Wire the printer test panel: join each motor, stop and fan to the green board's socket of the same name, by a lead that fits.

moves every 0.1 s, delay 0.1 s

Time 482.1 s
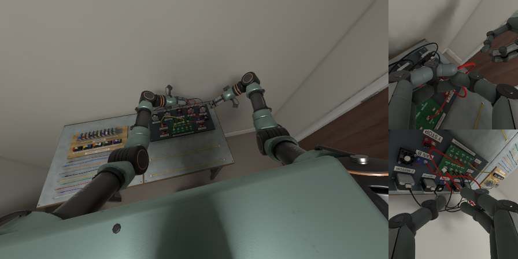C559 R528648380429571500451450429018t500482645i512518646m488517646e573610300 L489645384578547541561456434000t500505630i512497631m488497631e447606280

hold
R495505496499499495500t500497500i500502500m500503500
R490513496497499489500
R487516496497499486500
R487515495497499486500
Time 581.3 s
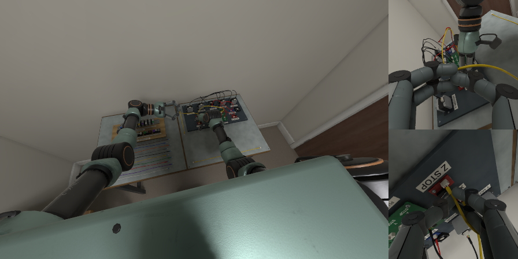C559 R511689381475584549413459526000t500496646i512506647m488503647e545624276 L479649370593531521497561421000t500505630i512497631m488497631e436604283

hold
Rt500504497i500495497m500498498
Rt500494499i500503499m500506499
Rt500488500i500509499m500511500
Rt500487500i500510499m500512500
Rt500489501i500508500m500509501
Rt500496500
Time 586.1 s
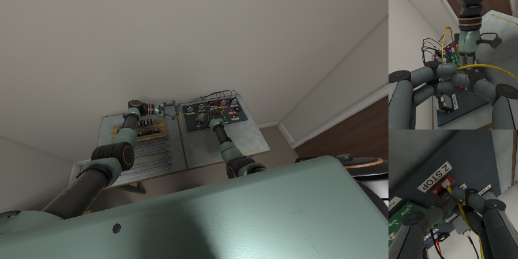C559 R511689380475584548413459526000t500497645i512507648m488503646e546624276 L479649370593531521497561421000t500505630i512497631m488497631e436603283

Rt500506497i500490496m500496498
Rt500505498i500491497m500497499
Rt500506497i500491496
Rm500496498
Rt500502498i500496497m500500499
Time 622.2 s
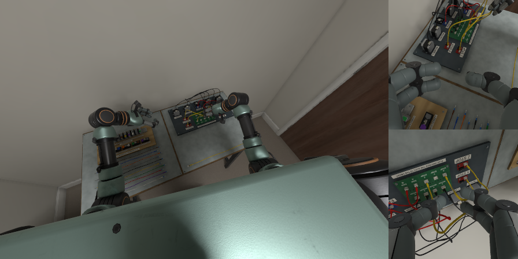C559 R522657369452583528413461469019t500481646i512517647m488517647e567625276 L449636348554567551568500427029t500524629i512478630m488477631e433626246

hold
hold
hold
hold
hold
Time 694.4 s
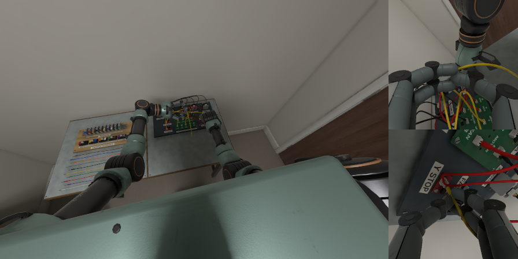C559 R519687382497583555428460557000t500493646i512505647m488501647e542625273 L490645366593531521497561421000t500506630i512497630m488497631e443610276

R501498499
R501500499
R501501499
R500502499
R500502499
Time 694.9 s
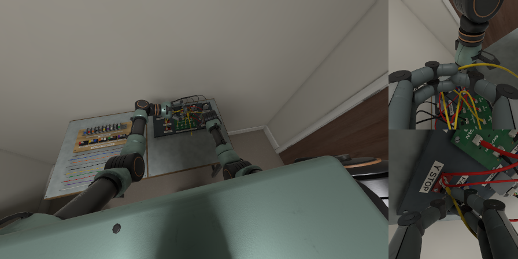C559 R519687382497583555428460557000t500493646i512505647m488500647e542625273 L490645366593531521497561421000t500506630i512497630m488497631e443610276

R500502498
hold
hold
hold
R501503499t500511495i500490496m500492496
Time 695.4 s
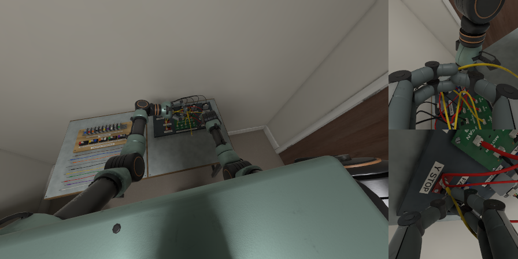C559 R519688382497583556428460556000t500493645i512505647m488500647e542625273 L490645366593531521497561421000t500506630i512497630m488497631e444610276

R501504499t500517491i500486493m500488493
R502505498t500519490i500484492m500486492
R502505498
R502506498
R502507497
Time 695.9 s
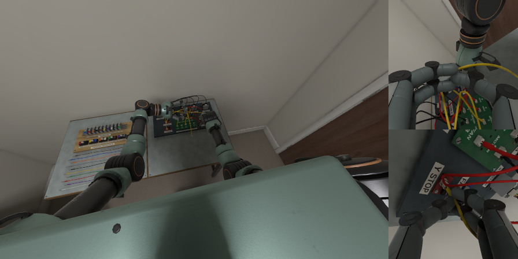C559 R519688382497583556428459556000t500495644i512505647m488499646e542625274 L490645366593531521497561421000t500506630i512497630m488497631e444610276

R502507497
hold
Ri500483492
hold
Rt500519489i500481491m500484492
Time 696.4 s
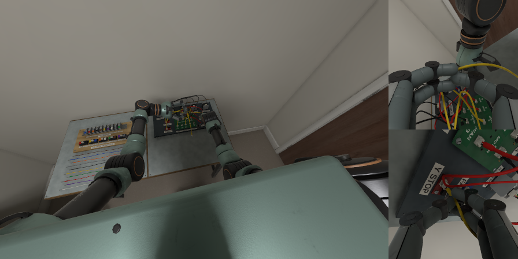C559 R519689382497583556428459556000t500496644i512505647m488499646e542625274 L490645367593531521497561421000t500506630i512497630m488497631e444610277

Rt500523485i500477488m500481489
hold
R503508497t500523485
R504509497
R504511496m500481489
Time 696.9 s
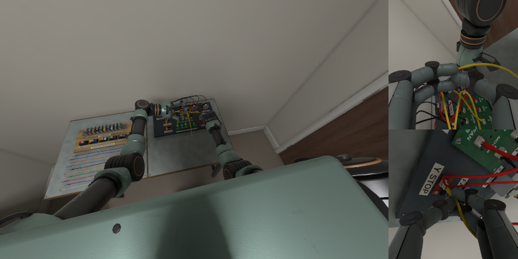C559 R519689382497582557428459556000t500497644i512506647m488499646e542625274 L490645367593531521497561421000t500506630i512497630m488497631e444610277

R504512496
hold
hold
R505510496
hold
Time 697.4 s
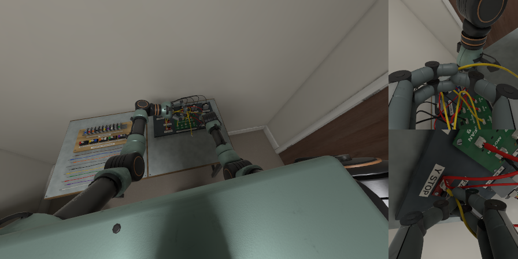C559 R519690383497582557428458556000t500499643i512507647m488499646e543625275 L490645367593531521497561421000t500506630i512497630m488497631e444610277

hold
hold
R503503497t500516490i500476488m500483490
R503496499t500509495i500486493m500488494
R502492500t500506497i500490495m500490495
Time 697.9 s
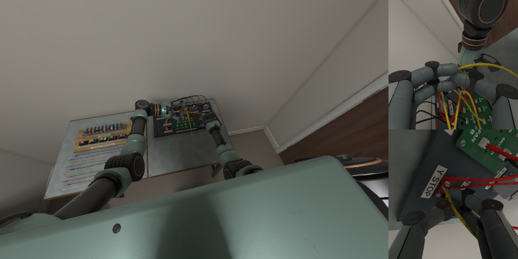C559 R519690382497583556428459556000t500502641i512501645m488498645e543625274 L490645366593531521497561421000t500506630i512497630m488497631e444610276

R501489500t500504498i500494497m500492496
R500487500t500500501i500499500m500496499
R500489499t500496502i500502501m500499500
R499494499t500497502
hold
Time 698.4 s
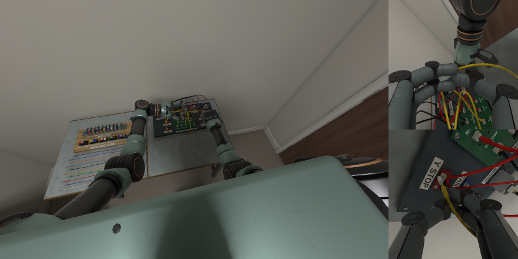C559 R520686382497583555428460557000t500500643i512500646m488500647e542625273 L490645366593531521497561421000t500506630i512497630m488497631e444610276

R500499500
hold
hold
hold
hold
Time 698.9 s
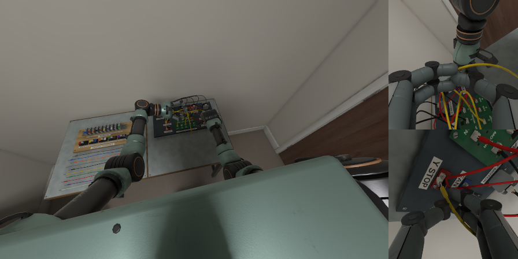C559 R520686382497583555428460557000t500500643i512500646m488500647e542625273 L490645366593531521497561421000t500506630i512497630m488497631e443610276

hold
hold
hold
hold
Rm500499499
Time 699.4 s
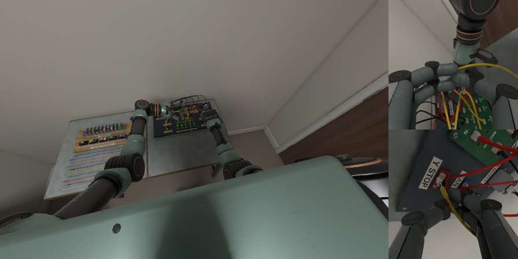C559 R520686382497583555428460557000t500500643i512500646m488500647e542625273 L490645366593531521497561421000t500506630i512497630m488497631e443610276

Rt500491502i500508500m500506500
Rt500482503i500517501m500516500
Rt500478503i500520501m500519500
Ri500519502m500519501
hold
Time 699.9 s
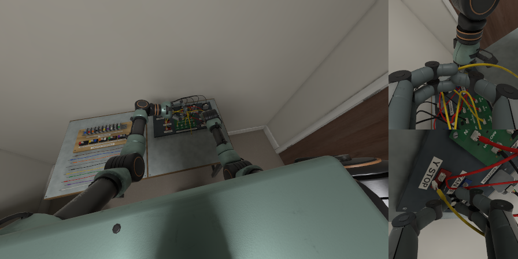C559 R520686382497583555428460557012t500484645i512514646m488513646e542625273 L490645366593531521497561421000t500506630i512497630m488497631e444610276

hold
hold
hold
hold
hold
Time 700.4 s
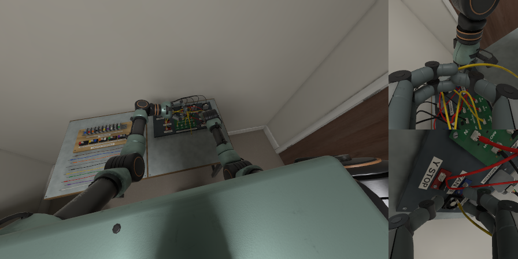C559 R520686382497583555428460557026t500478646i512521647m488521646e542625273 L490645366593531521497561421000t500506630i512497630m488497631e444610276

hold
hold
hold
R500497499
R499493498
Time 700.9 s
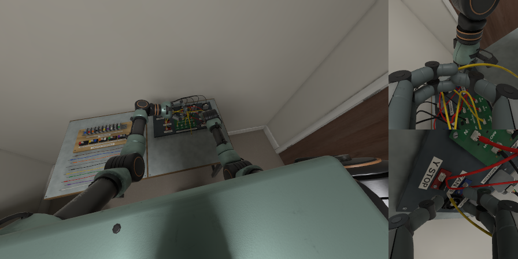C559 R520686382497583555428460557026t500478646i512521647m488521646e542625273 L490645366593531521497561421000t500506630i512497630m488497631e444610276

R498490497
R498489497
R498488498
R498488497500499500500
R498487496500498500500
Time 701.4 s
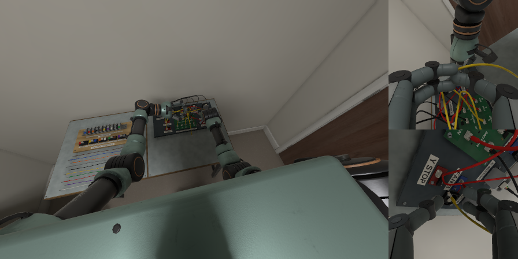C559 R519681382497583555428460557026t500478646i512521647m488521646e542625272 L490645366593531521497561421000t500506630i512497630m488497631e444610276

R497487494500496500500
R496487492500493500500
R495486491500491500500
R497485492500489500500
R503483495500486500500
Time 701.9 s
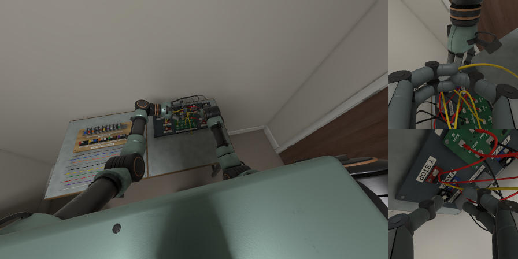C559 R517675378491583555422460548026t500478646i512521647m488521646e541626269 L490645366593531521497561421000t500506630i512497630m488497631e443610276

R510481498499483500500
R515479501499481500500
R517478502500480500500
R517477501501479500500
R512480499501483501500
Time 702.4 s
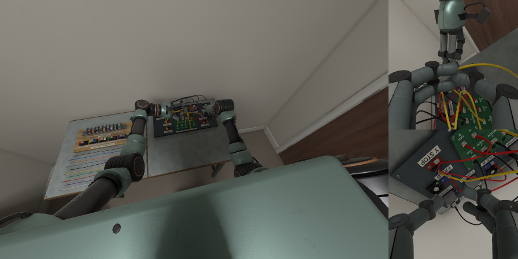C559 R522665378474584549411460521026t500478646i512521647m488521646e553627272 L490645366593531521497561421000t500506630i512497630m488497631e443610276

R506488498501490501500
hold
R499499499
hold
hold
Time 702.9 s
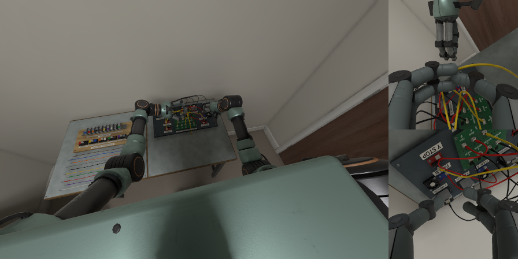C559 R524661378468583546409459509026t500478646i512521647m488521646e560626274 L490645366593531521497561421000t500506630i512497630m488497631e443610276

hold
B499493500
B496479500
B493463501
B490452501
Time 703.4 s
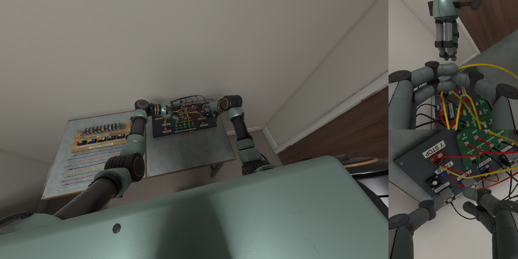C559 R526660378469583546409460510026t500478646i512521647m488521646e562626274 L491645366593531521498561421000t500506630i512497630m488497631e445610276

B490449500
B490452500
B493463500
L493499499500500499500 B496482500
hold
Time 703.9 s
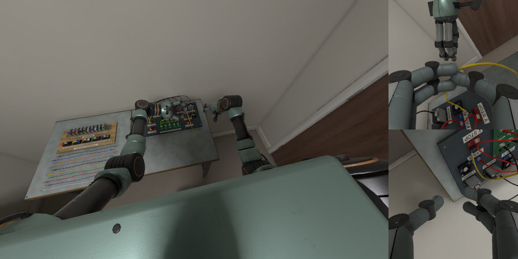C559 R523661378467583546409459509026t500478646i512521647m488521646e555626274 L488645366592532521497561421000t500506630i512497630m488497631e439610276

hold
R495498498500500499500
hold
hold
hold
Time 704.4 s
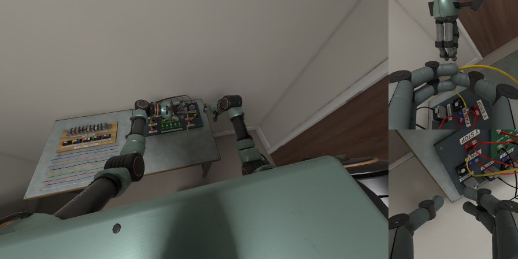C559 R525661378468583546409460510026t500478646i512521647m488521646e562626274 L490645366593531521498561421000t500506630i512497630m488497631e445610276

hold
hold
hold
hold
hold
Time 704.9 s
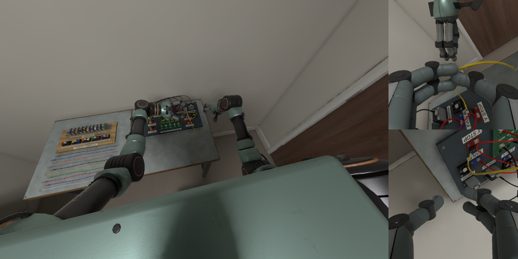C559 R525661378468583546409460510026t500478646i512521647m488521646e561626274 L490645366593531521498561421000t500506630i512497630m488497631e444610276

hold
hold
hold
hold
hold
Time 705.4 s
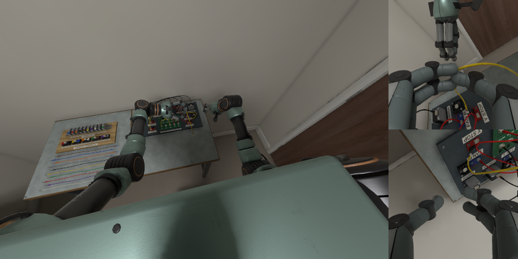C559 R524661378468583546409460510026t500478646i512521647m488521646e560626274 L490645366593531521498561421000t500506630i512497630m488497631e443610276

hold
Rt500501500i500499500 L501485500500501500500
Rt500505499i500496499m500497499 L501470502500502499500
Rt500503500i500496500m500497500 L500463502500503499500
Ri500498500m500498500 L500464500500503499500
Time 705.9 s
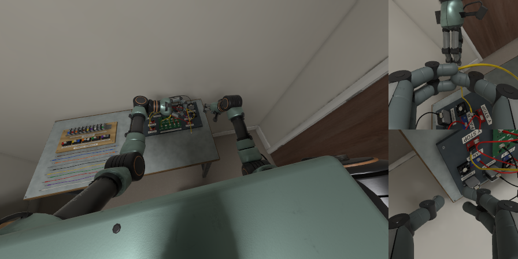C559 R524661378468583546409460510022t500480645i512520647m488520646e560626274 L490638367593530519497561421000t500506630i512497630m488497631e444610276

Rt500504499i500496499m500496500 L500463500501503499500
R500498499500499500500t500501500i500499500m500500501 L500462500501503499500
R500496499500498500500t500504499i500497499m500498499 L500462500500504500500
R500494500500495500500t500499500i500501500m500501500 L500462501500504500500
R499489501500491501500i500500501m500499500 L501458505500506499500
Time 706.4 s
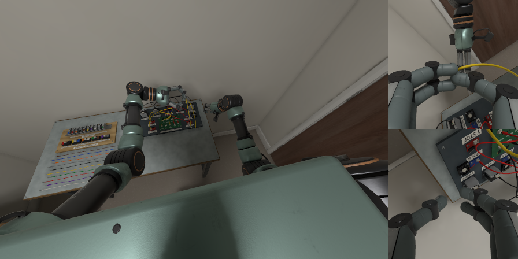C559 R524660378467583545409460508016t500484645i512516646m488517646e561626275 L490619368594530514492561421000t500506630i512497630m488497631e444607280

R499485502499488502500t500498501i500501501 L501456509500507499500
R499481501499485502500 L501455511500508499500
R500478501500483502500 L501457510500508499500
R500476500500482502500 L500458508500508499500
R500475500501482503500 L500459506501507499500
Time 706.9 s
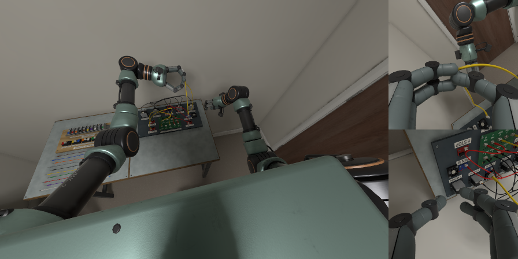C559 R524652379455582535411457485018t500482646i512517647m488517647e566623281 L491597372596528502483561423000t500506630i512497630m488497631e442593291

R500477501501482503500 L500463504501506500500
R499480503501482502500 L499468502500505500500
R496482506501482501500 L499473500500504499500
R494484508501482501500 L499477499500503499500
R491486509500482501500 L499483498500502500500
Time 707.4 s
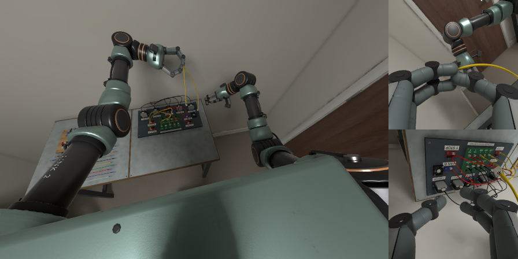C559 R523641381443580519422455457018t500482646i512517647m488517647e569617292 L491581375596528493476562425000t500506630i512497630m488497631e439576299

R489487509500482501500 L499487497500502500500
R486487508501482502500 L499493497
R484487507501481502500 L499495497
R482487505500481502500
R481486503500482502500
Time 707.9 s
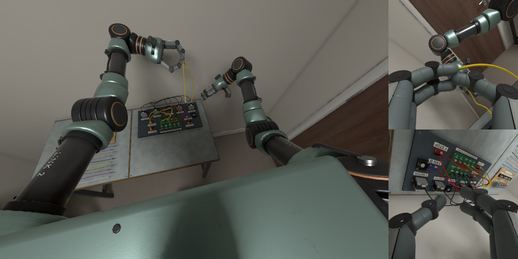C559 R516635385437578500441453434018t500482646i512517647m488517647e563606306 L490577375596528490475562425000t500506630i512497630m488497631e439570301

R480484500501482503500
R481482498501482504500
R481481495501482504500
R481480494501482504500
R481479492501482505500
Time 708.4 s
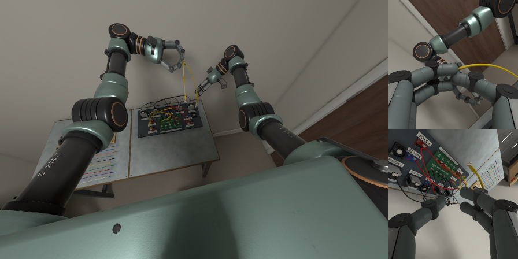C559 R507627385436574480469451419018t500482646i512517647m488517647e555594316 L490577375596528490475562425000t500506630i512497630m488497631e439570301

R483479491501483505500
R490487492500489503500
R497494496
R500498497
hold
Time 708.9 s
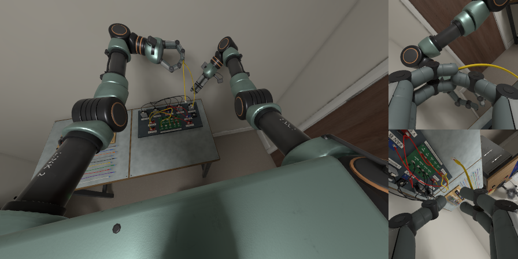C559 R501621382437571467488450414018t500482646i512517647m488517647e549583322 L491577375596527490475562425000t500506630i512497630m488497631e439571301

hold
hold
hold
R500499497 L500498496
L500498495
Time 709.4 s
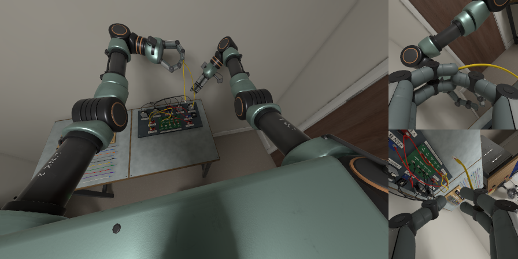C559 R501621382437571467488450414018t500482646i512517647m488517647e549583322 L491577375596528490475562425000t500506630i512497630m488497631e439571301

hold
R500498497
hold
hold
R507498502500503500500
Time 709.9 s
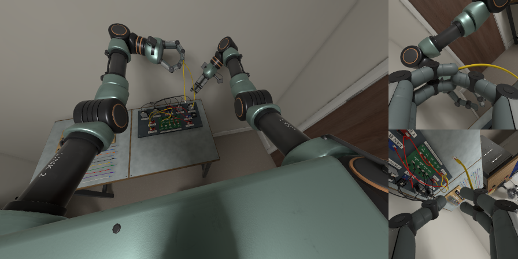C559 R501621382437571467488450414018t500482646i512517647m488517647e549584322 L491577374596528490475562425000t500506630i512497630m488497631e439572300

R514497506500507500500
R518496507500509500500 L500499497
R518496506499509500500
R517497506499509500500 L500499497
R517498504499510500500
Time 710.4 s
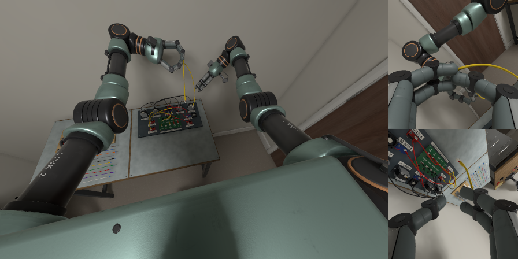C559 R508620386434570475477449417018t500482646i512517647m488517647e554586321 L491577374596528490475562425000t500506630i512497630m488497631e439572300

R515499500500511499500
R514500496500513499500
R512499489499513500500
R511498481499513500500
R508496471499512500500
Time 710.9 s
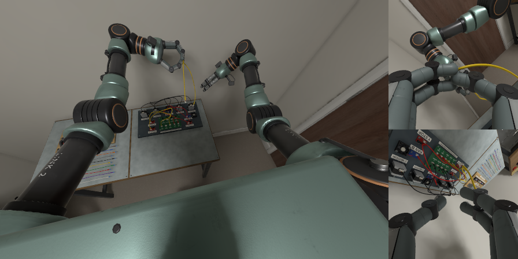C559 R516620385430571488460448424018t500482646i512517647m488517647e562595315 L490577374596528490475562425000t500506630i512497630m488497631e439571300

R505495463498512501500
R501494458498510501500
R499493459498507501500
R498494471
hold
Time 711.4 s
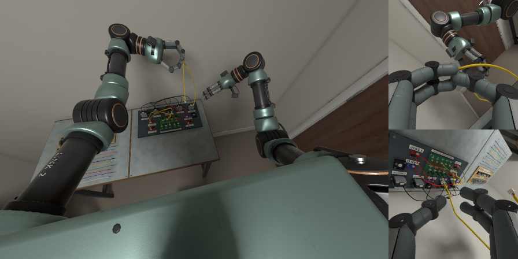C559 R517618367429570499447446434018t500482646i512517647m488517647e573611299 L490577374596528490475562425000t500506630i512497630m488497631e439571301

hold
hold
R499499499
R499499498500500500500
hold
